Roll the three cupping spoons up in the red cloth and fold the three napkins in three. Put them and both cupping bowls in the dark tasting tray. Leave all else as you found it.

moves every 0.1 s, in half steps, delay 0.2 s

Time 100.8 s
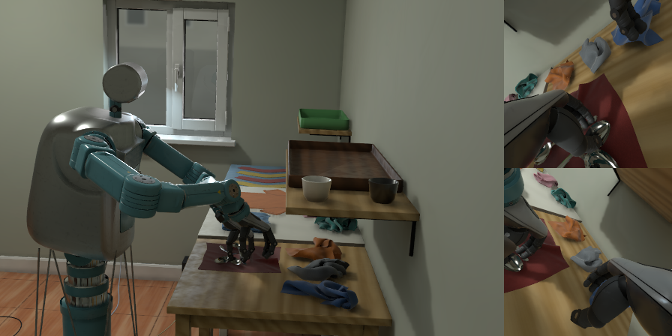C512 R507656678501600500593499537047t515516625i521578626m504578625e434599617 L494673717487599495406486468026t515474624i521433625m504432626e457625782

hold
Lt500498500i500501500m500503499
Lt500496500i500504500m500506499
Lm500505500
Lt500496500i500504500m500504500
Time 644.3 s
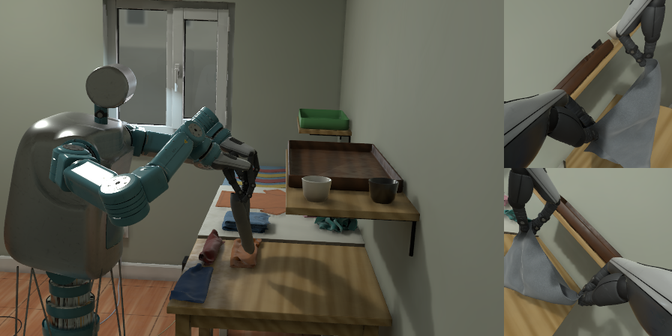C512 R497604646526597505595474519000t514543626i520551626m504547626e432591577 L500604693524597491408526531000t514462625i521450626m503455624e465600769

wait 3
L503500506492500503500t503480493i499515494m502505498
L503500508484500504500t503483494i499513495m502504498
L503500510479500507500t503486496i500511496m501503499
L501500506475500510500t502487496m500502499
R500500500 L500500502473500510500t501489497i500509497
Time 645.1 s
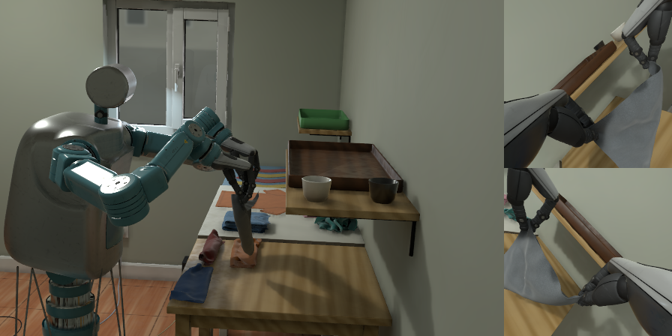C512 R497604646526597505595474519000t514543626i520551626m504547626e432591577 L501604694522596485408526529000t514463625i520450625m505454625e464602771

L501500504473500508500i500508497
L501500504473500508500t501490497m500502499
L503500504473500510500t501490497i499507498
L503502504475500510500
L501502504477500509500t501491497
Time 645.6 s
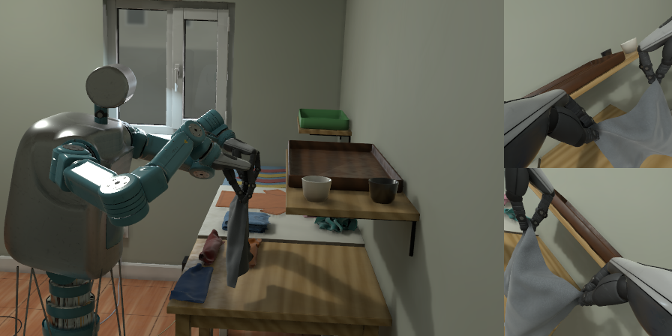C512 R497604646526597505595474519000t514543626i520551626m504547626e432591577 L501604694515591462406525523000t515463625i521451625m504454625e461609776

L501500504481500507500i499507498
L500500502484500504500
hold
L500500500496500501500
hold
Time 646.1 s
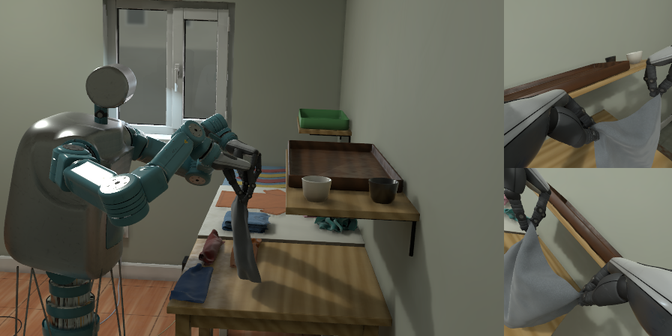C512 R497604646526597505595474519000t514543626i520551626m504547626e432591577 L501604694509584446404522519000t515464625i521451625m504454625e457616779

hold
hold
hold
hold
hold
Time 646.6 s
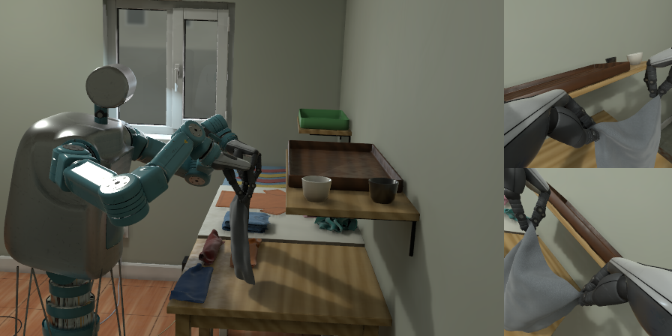C512 R497604646526597505595474519000t514543626i520551626m504547626e432591577 L501604694509583446404522519000t515464625i521451625m504454625e457617779

hold
hold
hold
hold
hold
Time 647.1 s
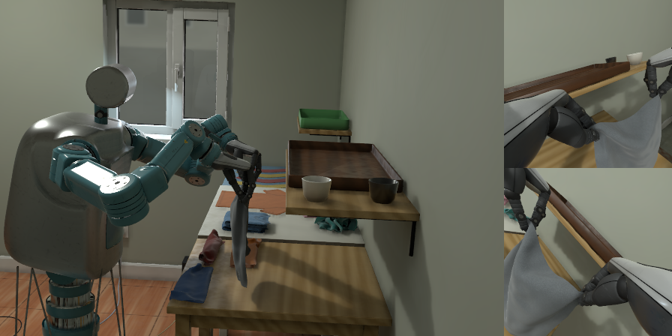C512 R497604646526597505595474519000t514543626i520551626m504547626e432591577 L501604694509584446404522519000t515464625i521451625m504454625e457616779

hold
hold
hold
hold
hold
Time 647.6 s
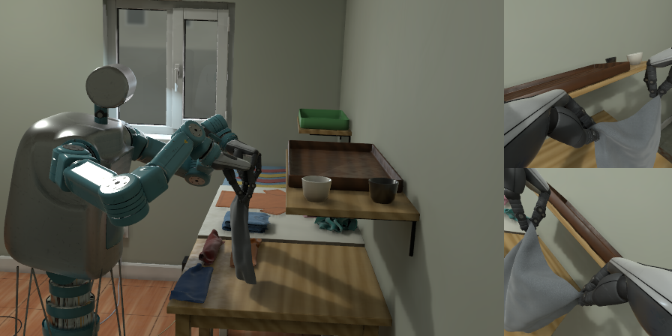C512 R497604646526597505595474519000t514543626i520551626m504547626e432591577 L501604694509584446404522519000t515464625i521451625m504454625e457616779

hold
hold
R502502498 L502502500506500499500t501489497i499506498
R504502497500498502500 L502502500512500498500t502483495i499510496m501504498
R503504495500496502500 L504502499516500496500t503477491i498514493m501506496
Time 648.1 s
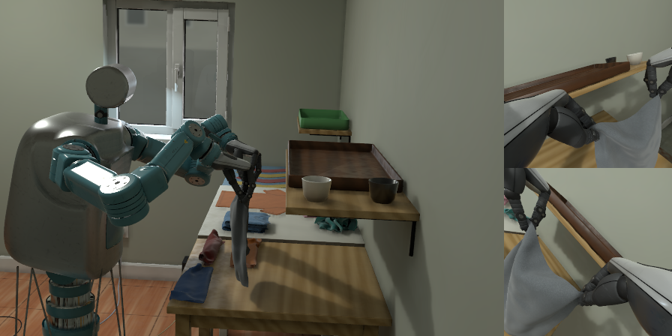C512 R497604646526597505595474519000t514543626i520551626m504547626e432591577 L501604694509584446404522519000t515464625i521451625m504454625e457616779

R503504495498494502500 L504502501518500496500
R503504495498494502500 L502504502520500497500
R505502495500494502500e493494495 L502504502520502497500i495513494
R505502493500494502500 L504504501520502495500
R503504495500494502500 L504504501520500495500
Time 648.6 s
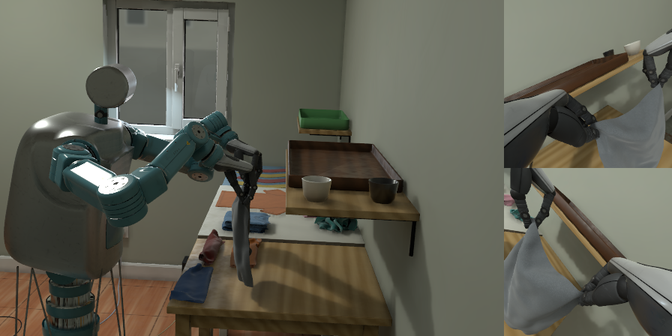C512 R498605645524597505594476523000t514543626i520551626m504547626e432591576 L501605695511590458405522522000t517462625i525452625m504454625e460612777

R503504495498494502500 L504504499520500495500i501516493
R505504495498496502500 L504504499520500495500
R503502495500496502500 L502504500520500495500
R503504495500494502500 L502504502518500498500t501479492
L502504502514502498500
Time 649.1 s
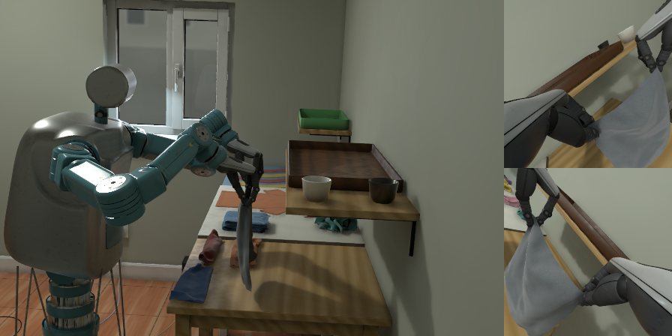C512 R499606644522597506593478528000t514543626i520551626m504547626e430590575 L503606695515595474406522527000t516461624i522450626m504455624e462607774

R502502498500498502500 L502502500510502499500
L502502500506500499500
hold
hold
hold
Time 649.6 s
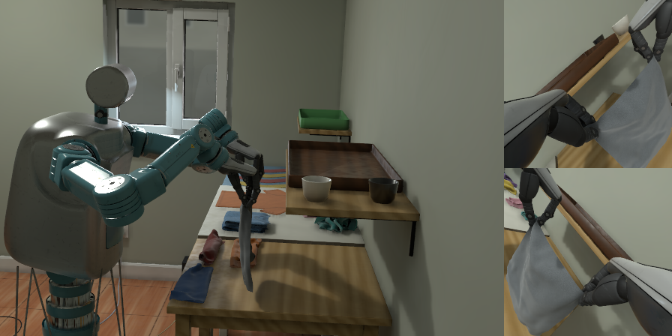C512 R500607643520598507593479530000t514543626i520551626m504547626e430591575 L503607696517598486407520530000t515460624i523450625m504455624e463604772

hold
hold
hold
hold
hold
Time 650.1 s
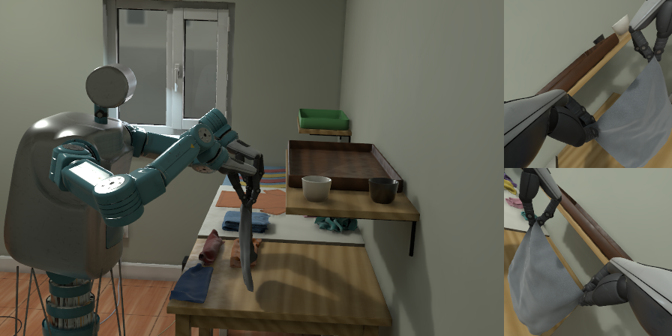C512 R500607643520598507593479530000t514543626i520551626m504547626e430591575 L503607696517598486407520529000t515460624i523450625m504455624e463604772

hold
hold
hold
hold
hold
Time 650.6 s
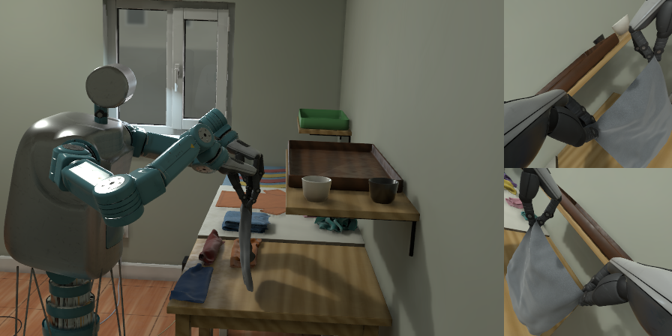C512 R500607643520598507593479530000t514543626i520551626m504547626e430591575 L503607696517598485407520529000t515460624i523450625m505455624e463604772

hold
hold
hold
hold
R512502496 L512502498502500498500
R523506493 L522504499504500497500
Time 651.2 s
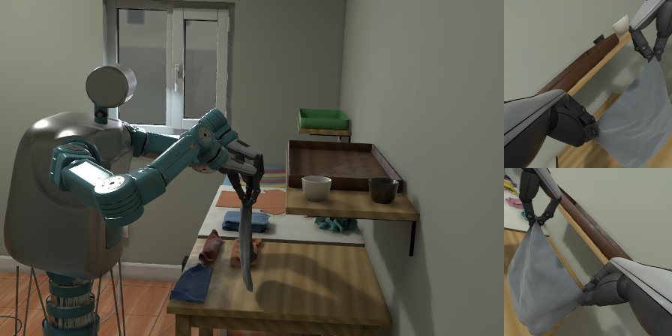C512 R500607643520598507593479530000t514543626i520551626m504547626e430591575 L503607696517598485407520529000t515460624i523450625m504455624e463604772

R531510492500500498500 L530508498508500497500
R529514492 L528514498509500495500
R519520493 L518520498507500495500e500498500
R506528497 L506528499505500495500
R494534499500500498500 L494534501
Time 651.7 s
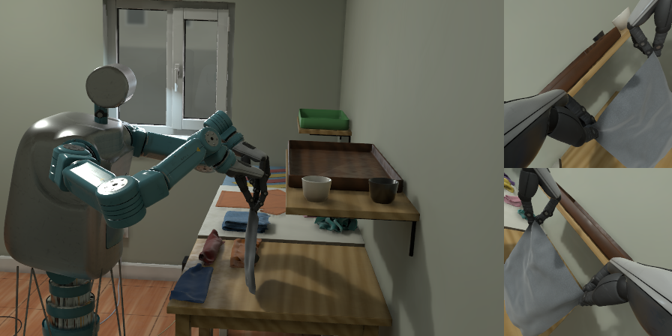C512 R505609641521598506593478531000t514543626i520551626m504547626e431592576 L509609696519598490407521530000t515460624i523450625m505455624e464603771

R484540500 L486540500
R480540501500498500500 L480538501500502502500
R478538501500498502500 L478536501
R476534503501496504500 L476534501503502504500
R474532502499496504500 L474534502
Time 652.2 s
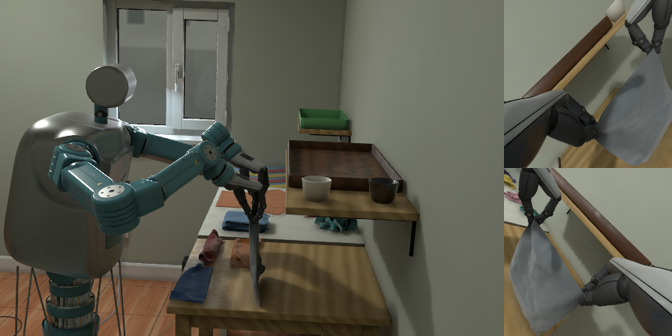C512 R504618641521597506592478531000t514543626i520551626m504547626e428596574 L507618696521598493408522531000t515460624i523450625m505455624e462607773

R472532502499496504500 L472532502501502504500
R472530502499496504500 L470532502
R472532502499496504500 L472532502503502504500
R472532502499496504500 L472532502503502506500
R472532502499496504500 L472532502503502506500
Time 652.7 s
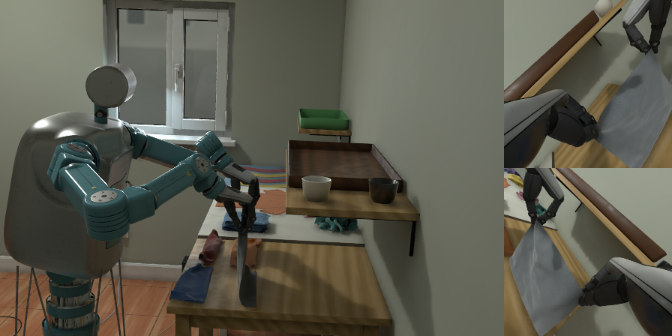C512 R497626641518598506592481534000t514543626i520551626m504547626e423598572 L500626696518598493408519533000t515460624i523450625m505455624e460613775

R472530502497494506500 L472532502501502506500
R472532502497494506500 L474532502501502506500e493512509
R472532502499494504500 L472532500503504504500
R472532502499496504500e485498492 L472530500503504504500
R472530502499494506500 L472530502503502506500
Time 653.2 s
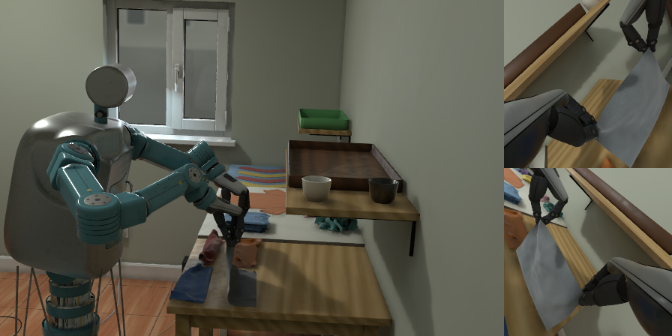C512 R489635642513599505591486539000t514543626i520551626m504548626e419600570 L493635697513599494407515535000t515460624i523450625m504455624e457617777

R474528502497494505500 L474530502501502506500
R474530502497494505500 L474530502501504504500
R474528502499494504500 L474528502503504504500
R476524501499494504500 L476524501503502504500
R482520500499496504500 L480520501503502504500
